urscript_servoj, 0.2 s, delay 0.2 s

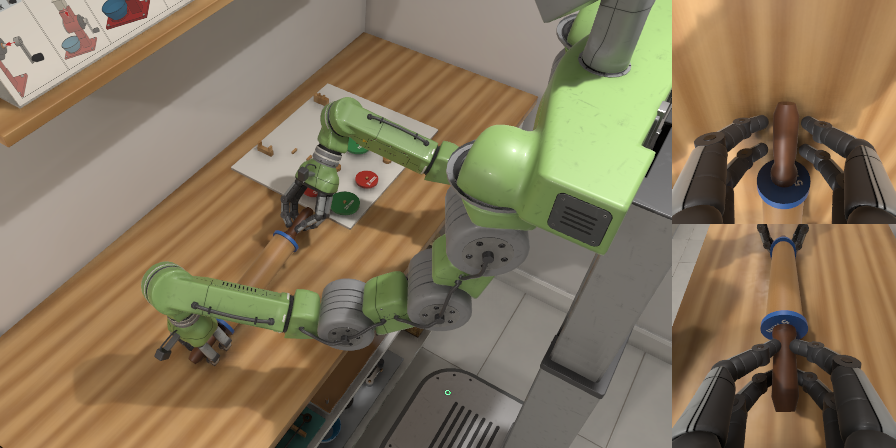R joints -14 -6 57 55 73 -112 55, 516 66 92, 4 62 -78, 100 0 6, 8, tips 19 -10 146, 18 14 146, -18 11 146, -18 -10 146. L joints 28 16 30 58 138 137 -78, 521 386 18, 1 -18 -98, 100 -1 1, 36, tips 18 27 147, 18 -25 146, -18 -27 147, -18 26 147. Torso joints 749. Base. Camera -80 832 1171, 36 -56 -74, -83 -55 1
servoj([-0.2484, -0.1094, 0.9982, 0.9598, 1.2700, -1.9522, 0.9619]) # right
rq_move(238) # right
set_thumb([0.019, -0.010, 0.146]) # right
set_index([0.018, 0.014, 0.146]) # right
set_middle([-0.018, 0.011, 0.146]) # right
set_ring([-0.018, -0.010, 0.146]) # right
servoj([0.4916, 0.2712, 0.5215, 1.0096, 2.4108, 2.3919, -1.3564]) # left
rq_move(183) # left
set_thumb([0.018, 0.027, 0.147]) # left
set_index([0.018, -0.025, 0.146]) # left
set_middle([-0.018, -0.027, 0.147]) # left
set_ring([-0.018, 0.026, 0.147]) # left
set_torso([0.749])
set_base([0.000, 0.000, 0.0000])

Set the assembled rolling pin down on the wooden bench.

servoj([-0.2530, -0.1039, 1.0003, 0.9553, 1.2617, -1.9585, 0.9708]) # right
rq_move(255) # right
set_thumb([0.019, -0.001, 0.142]) # right
set_index([0.020, -0.002, 0.139]) # right
set_middle([-0.016, -0.004, 0.138]) # right
set_ring([-0.016, 0.004, 0.139]) # right
servoj([0.4912, 0.2764, 0.5139, 1.0014, 2.4140, 2.3891, -1.3541]) # left
rq_move(132) # left
set_thumb([0.018, 0.034, 0.149]) # left
set_index([0.018, -0.042, 0.148]) # left
set_middle([-0.018, -0.026, 0.147]) # left
set_ring([-0.018, 0.027, 0.147]) # left
set_base([0.000, 0.000, -0.0004])
